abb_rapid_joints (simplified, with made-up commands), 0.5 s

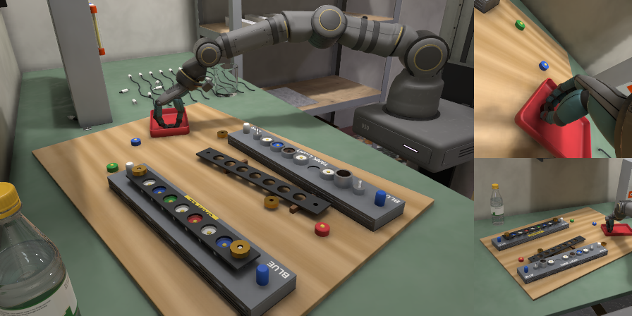R joints 36 69 34 41 -35 37 1, 683 -247 31, 4 -3 -100, 97 -25 4, 18, tips 12 22 105, 18 52 105, 4 53 105. Torso joints 461. Base. Camera 912 654 411, -38 -80 -47, -90 44 -3
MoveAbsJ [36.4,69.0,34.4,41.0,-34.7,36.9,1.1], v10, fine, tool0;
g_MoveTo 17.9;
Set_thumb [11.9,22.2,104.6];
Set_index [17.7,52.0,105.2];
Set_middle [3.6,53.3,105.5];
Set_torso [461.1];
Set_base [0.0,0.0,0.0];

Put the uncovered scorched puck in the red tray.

MoveAbsJ [36.4,68.4,34.5,40.9,-34.5,37.6,1.0], v10, fine, tool0;
g_MoveTo 24.3;
Set_thumb [12.2,19.5,104.7];
Set_index [18.0,55.8,105.5];
Set_middle [3.5,56.8,105.7];
Set_base [-0.1,0.1,0.0];
